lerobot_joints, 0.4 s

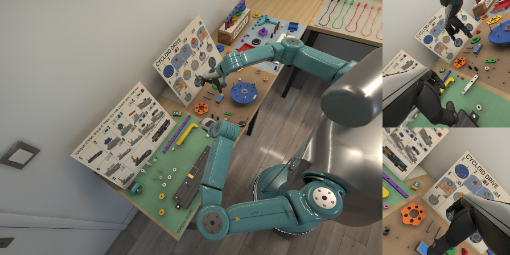R joints 96 21 -74 83 52 -82 56, 652 -84 125, -1 0 -100, 100 4 -1, 63, tips 15 -8 124, 15 97 126, 6 43 74. L joints 99 48 -79 123 61 -78 58, 515 143 125, 0 0 -100, -95 30 0, 22, tips 17 -21 107, 17 -72 108, 6 -43 75. Torso joints 210. Base. Camera 286 461 916, 36 -33 -87, -82 -55 -13
{"right_j1.pos": 96.3, "right_j2.pos": 21.2, "right_j3.pos": -74.3, "right_j4.pos": 82.7, "right_j5.pos": 51.8, "right_j6.pos": -82.1, "right_j7.pos": 56.4, "right_grip.pos": 65, "right_thumb_x.pos": 15.3, "right_thumb_y.pos": -7.6, "right_thumb_z.pos": 124.2, "right_index_x.pos": 15.5, "right_index_y.pos": 96.7, "right_index_z.pos": 126.4, "right_middle_x.pos": 6.3, "right_middle_y.pos": 43.2, "right_middle_z.pos": 74.0, "left_j1.pos": 98.9, "left_j2.pos": 48.3, "left_j3.pos": -79.0, "left_j4.pos": 122.9, "left_j5.pos": 61.3, "left_j6.pos": -77.8, "left_j7.pos": 58.3, "left_grip.pos": 23, "left_thumb_x.pos": 16.5, "left_thumb_y.pos": -20.8, "left_thumb_z.pos": 106.9, "left_index_x.pos": 16.6, "left_index_y.pos": -72.2, "left_index_z.pos": 107.6, "left_middle_x.pos": 6.1, "left_middle_y.pos": -43.3, "left_middle_z.pos": 74.5, "t1.pos": 209.6, "forward.pos": 0.0, "left.pos": 0.0, "turn_left.pos": 0.0}

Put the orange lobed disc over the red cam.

{"right_j1.pos": 94.5, "right_j2.pos": 9.1, "right_j3.pos": -76.4, "right_j4.pos": 68.1, "right_j5.pos": 47.0, "right_j6.pos": -78.1, "right_j7.pos": 58.3, "right_grip.pos": 65, "right_thumb_x.pos": 15.2, "right_thumb_y.pos": -7.6, "right_thumb_z.pos": 124.2, "right_index_x.pos": 15.4, "right_index_y.pos": 100.7, "right_index_z.pos": 124.9, "right_middle_x.pos": 6.3, "right_middle_y.pos": 43.3, "right_middle_z.pos": 73.9, "left_j1.pos": 99.0, "left_j2.pos": 48.1, "left_j3.pos": -79.0, "left_j4.pos": 122.8, "left_j5.pos": 61.4, "left_j6.pos": -77.9, "left_j7.pos": 58.2, "left_grip.pos": 23, "left_thumb_x.pos": 16.0, "left_thumb_y.pos": -21.2, "left_thumb_z.pos": 107.1, "left_index_x.pos": 16.2, "left_index_y.pos": -72.2, "left_index_z.pos": 107.6, "left_middle_x.pos": 6.1, "left_middle_y.pos": -43.3, "left_middle_z.pos": 73.8, "t1.pos": 209.4, "forward.pos": 0.0, "left.pos": 0.1, "turn_left.pos": 0.0}
